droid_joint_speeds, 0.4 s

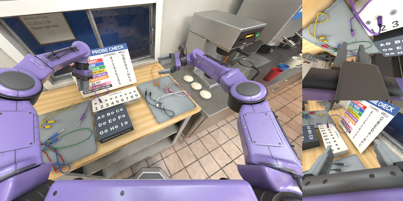R joints 98 20 62 39 33 -80 91, 697 -57 229, 9 96 -28, 95 0 30, 94. L joints 117 27 32 50 -4 -131 33, 558 399 158, -44 20 -87, -33 -94 -4, 27. Torso joints 826. Base. Head 0 52. Camera 126 0 595, 62 0 -78, 0 -100 0

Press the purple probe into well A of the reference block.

[-0.01, -0.01, 0.00, -0.02, 0.00, -0.01, 0.01, 0.00, -0.14, -0.10, -0.05, -0.24, 0.26, -0.27, 0.04, 0.72, 0.000, 0.000, 0.000, 0.000, 0.00, 0.00]
